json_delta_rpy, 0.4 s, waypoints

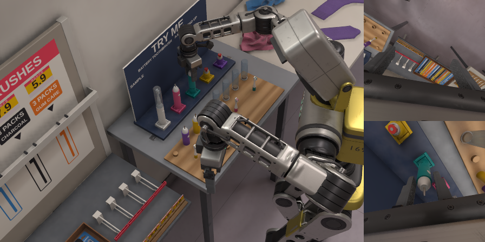R 552 -295 125, 0 0 -100, -72 70 0, 36. L 292 341 476, 0 0 -100, 0 100 0, 110. Base. Camera 114 1000 1514, 23 -59 -77, -96 -27 -8

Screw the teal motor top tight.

{"right": {"position": {"x": 0.1, "y": 0.0, "z": -0.4}, "rotation": {"roll": 0.0, "pitch": 0.0, "yaw": 49.7}}}
